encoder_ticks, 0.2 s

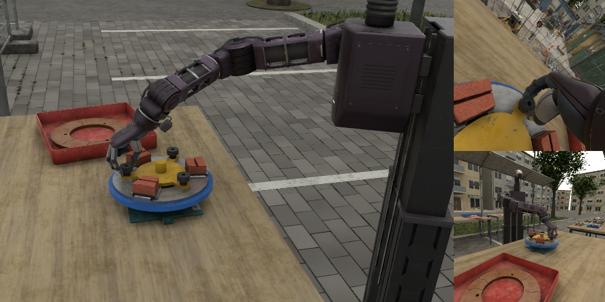R joints 79 4 -97 65 56 -51 49, 604 112 107, 0 0 -100, 90 43 0, 17, tips -1 25 102, 21 53 104, 7 57 104, -9 36 47, -18 35 43. Torso joints 739. Base. Camera 200 1108 651, 14 -90 -42, -98 -17 4
2950,2090,949,2783,2680,1469,2604,17,-1,25,102,21,53,104,7,57,104,-9,36,47,-18,35,43,739,0,0,2048

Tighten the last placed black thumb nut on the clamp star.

2949,2095,953,2779,2702,1485,2555,3,24,57,86,17,38,98,4,40,96,-9,36,47,-18,35,43,739,0,0,2048
